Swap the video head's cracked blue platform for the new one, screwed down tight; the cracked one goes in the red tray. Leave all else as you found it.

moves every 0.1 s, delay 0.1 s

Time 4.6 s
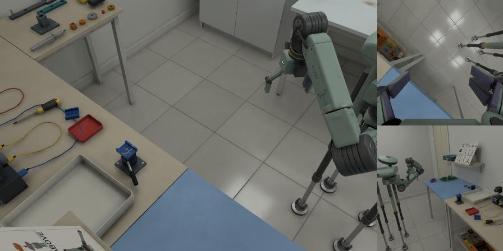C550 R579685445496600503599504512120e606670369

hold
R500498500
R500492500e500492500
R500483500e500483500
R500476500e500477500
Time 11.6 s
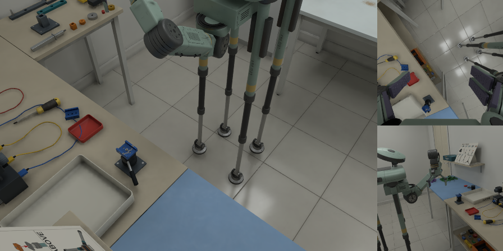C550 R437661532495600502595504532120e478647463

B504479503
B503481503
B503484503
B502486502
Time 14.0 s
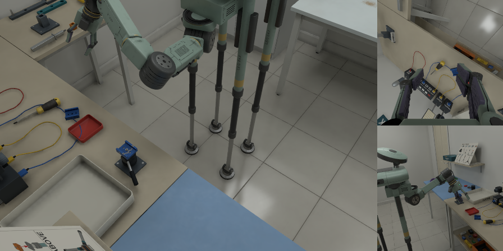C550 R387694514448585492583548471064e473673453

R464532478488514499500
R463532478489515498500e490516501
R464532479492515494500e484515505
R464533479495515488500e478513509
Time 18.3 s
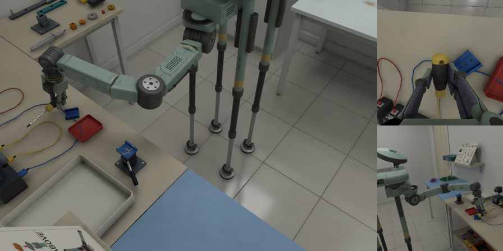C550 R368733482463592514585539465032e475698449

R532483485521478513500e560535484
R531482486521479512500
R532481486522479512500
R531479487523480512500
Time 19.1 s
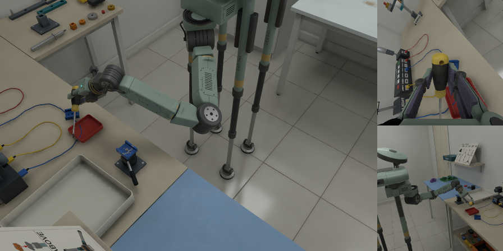C550 R394717471424558530565562543032e520729450

R531478486528487510500
R531484486528489509500
R532490486530492509500
R532497486530494509500
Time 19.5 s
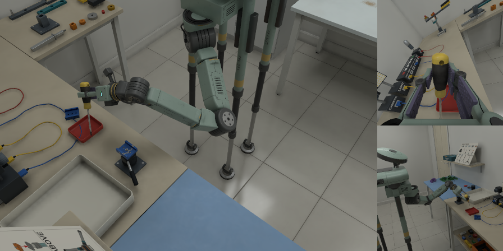C550 R409708465411529535545542579032e533746462

R532502485531496509500
R531504486531497509500
R529506487529497508500
R522509491520498505500
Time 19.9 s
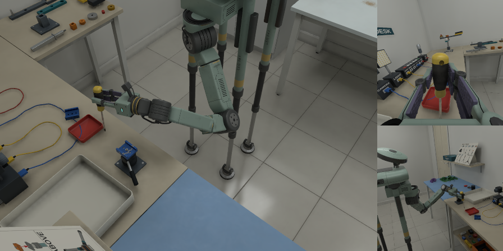C550 R421709459407503536536512593032e537764481

R514513495510500502500
R515512494503500501500
R521509492500500498500
R527507490495500488500
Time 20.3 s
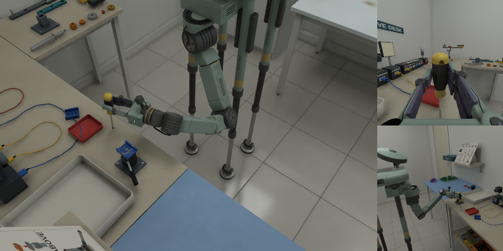C550 R429713456406494534534500594033e537769489

R528509489491501477500
R528511489489501470500
R527511489489500469500
R527512490488500469500
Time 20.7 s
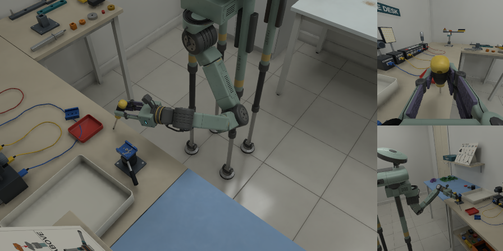C550 R441717452410529533535500594032e552751476

R526514490488500470500
R520513492491500475500
R514510494493500481468
R508505497496500490500
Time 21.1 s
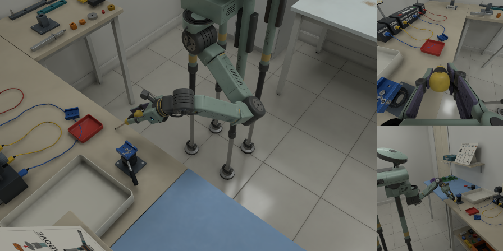C550 R450722448430566526535500594032e559732467

hold
hold
hold
hold
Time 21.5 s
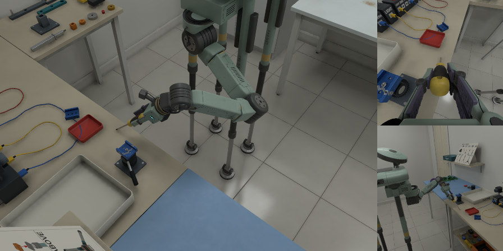C550 R452723448434571524535500594031e560730467

hold
hold
R497487501495504499500
R495473500490510498500
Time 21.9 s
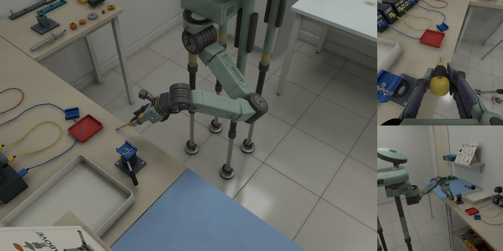C550 R452723448434571524535500594031e559728465

R494461496485516497500
R494455492482521497500
R494452489480525496500
R494452488480526495500
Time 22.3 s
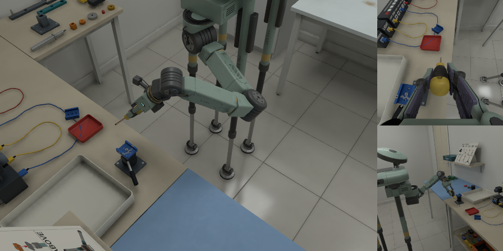C550 R449706445444579523558518579031e551709454

R494453486478528495500e481431487
R494456484476531495500e486422496
R494464482477535494500e485424503
R492473481479538492500e477435505
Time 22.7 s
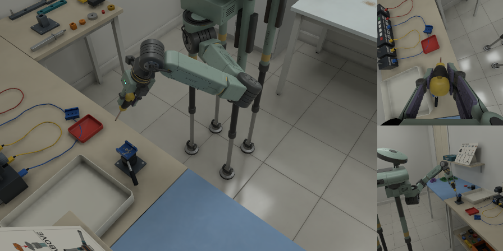C550 R447687439460590517587532539031e542679451

R492483479481539491500e474446506
R493490479482540490500e469466502
R494495478484541489500e465482497
R494499476487540488500e463490496
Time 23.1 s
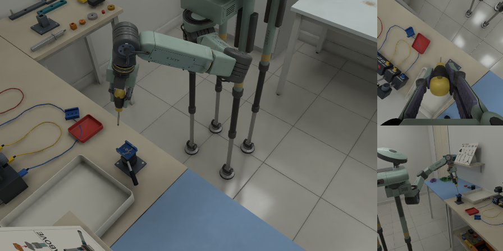C550 R444680431481598509595521477031e529662451

R497504475490535489500
R500508475493529491500
R503510478495519494500
R503510483497511496500e496499500
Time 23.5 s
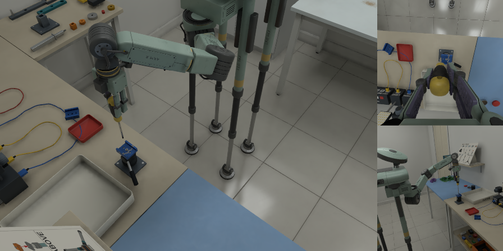C550 R443682420498600501574502433031e519661450

R503507491499505498500e501497501
R501502497
hold
hold
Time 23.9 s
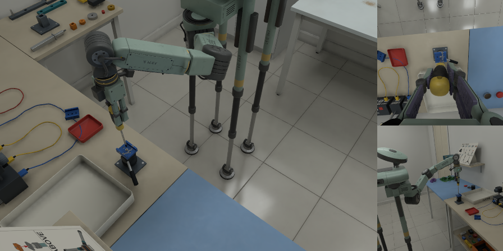C550 R444684417500600500571500430031e519660450

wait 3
R500504501
R500508501
R500509501
R500507500
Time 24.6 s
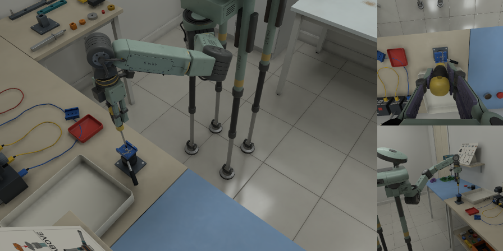C550 R444686417500600500571500430031e520662450

R500506500
R500506500
hold
hold
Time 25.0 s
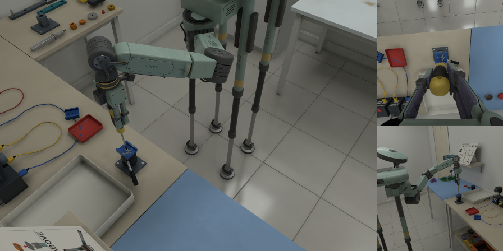C550 R444688418500600500571500430031e521663449

R500504500
hold
R500504500501496500500
R500503499501477500500
R499503498501455500500
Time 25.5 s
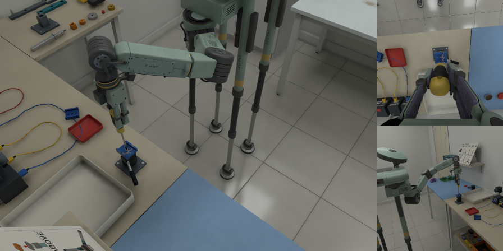C550 R444688418500600499575500434031e521662450

R499503498501444500500
R500503498501440500500
R500503498500440500500
R501503498500440500500
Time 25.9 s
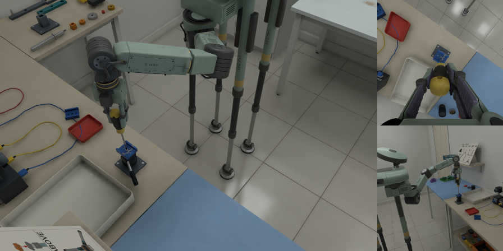C550 R444688417500600500600500508031e521658452

R501503498501441500500
R501503499501440500500e502485508
R501503499501440499500
R501503500500440499500e501495503
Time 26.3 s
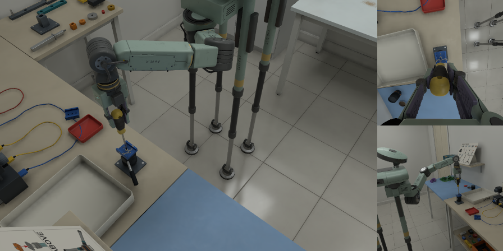C550 R444688416500600500560501580031e522652455

R502503500501440500500
R502503500501440500500e502504498
R502503500501440500500
R501503501501440500500e501503499
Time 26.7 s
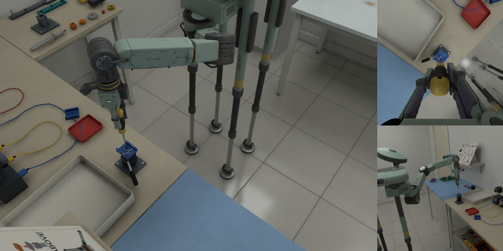C550 R445688416500600499468500595031e523651455

R501503501501440500500e501502499
R501503501501440500500e501500500
R500503502501441500500e501501500
R500503502501442500500e501502500
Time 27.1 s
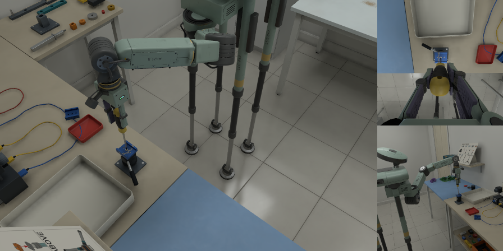C550 R445688417500600499407500538031e524651455

R499503502501440500500e500503498
R499503501501440500500e500502499
R499503501501439500500e500503498
R499503501501444500500
